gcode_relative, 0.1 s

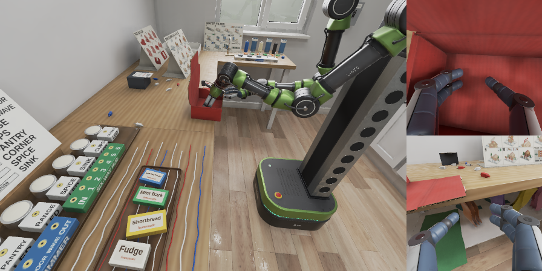R 556 -264 -22, 92 -29 -28, -28 -96 6, 55, tips 0 -37 145, 12 36 147, -12 35 147. L 680 35 24, 46 10 -88, -6 -99 -14, 40, tips 0 29 146, 12 -28 147, -12 -28 147. Base. Camera 637 887 506, 4 -79 -62, -100 -8 4

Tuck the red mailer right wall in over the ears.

T1 G91 G1 X3.3 Y-1.0 Z10.5 A-2.5 B-0.6 C3.7 S55.3
T2 G91 G1 X0.0 Y0.0 Z0.0 A0.0 B0.0 C0.0 S51.5
